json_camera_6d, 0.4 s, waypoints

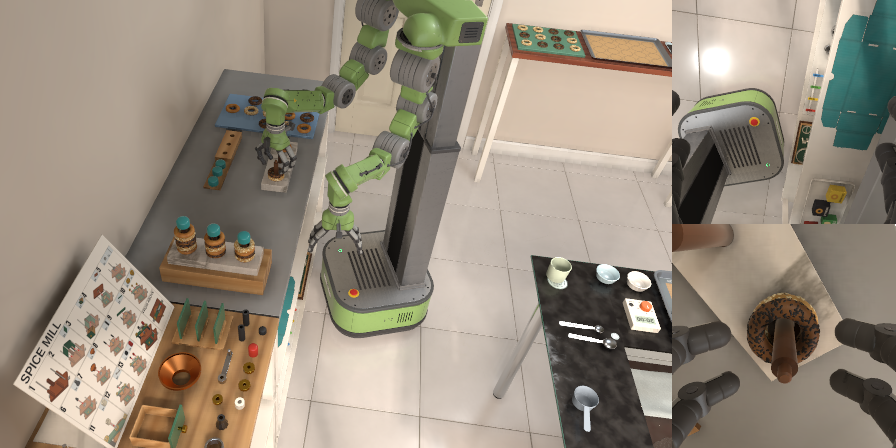R -207 -202 1957, -7 72 69, 80 46 -39, 61, tips 19 -39 138, 18 38 138, -18 38 139, -18 -38 138. L -2 65 1718, -7 71 70, -100 -5 -5, 126, tips 18 74 147, 18 -74 147, -18 -74 147, -18 74 147. Base. Camera 1311, 7 -72 -70
{"right": {"position": [-0.207, -0.202, 1.957], "rotation": [0.598, -0.526, 0.604, 0.798, 0.457, -0.392], "gripper": 0.061, "thumb": [0.019, -0.039, 0.138], "index": [0.018, 0.038, 0.138], "middle": [-0.018, 0.038, 0.139], "ring": [-0.018, -0.038, 0.138]}, "left": {"position": [-0.002, 0.065, 1.718], "rotation": [-0.001, 0.699, -0.715, -0.998, -0.049, -0.047], "gripper": 0.126, "thumb": [0.018, 0.074, 0.147], "index": [0.018, -0.074, 0.147], "middle": [-0.018, -0.074, 0.147], "ring": [-0.018, 0.074, 0.147]}, "base": [0.000, 0.000, 0.000]}

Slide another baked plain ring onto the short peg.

{"right": {"position": [-0.234, -0.279, 1.969], "rotation": [0.654, -0.495, 0.572, 0.753, 0.495, -0.433], "gripper": 0.062, "thumb": [0.019, -0.039, 0.140], "index": [0.018, 0.039, 0.140], "middle": [-0.018, 0.039, 0.140], "ring": [-0.018, -0.039, 0.140]}, "left": {"position": [-0.002, 0.064, 1.718], "rotation": [-0.001, 0.697, -0.717, -0.998, -0.048, -0.046], "gripper": 0.126, "thumb": [0.018, 0.074, 0.147], "index": [0.018, -0.074, 0.147], "middle": [-0.018, -0.074, 0.147], "ring": [-0.018, 0.074, 0.147]}, "base": [0.000, 0.000, 0.000]}
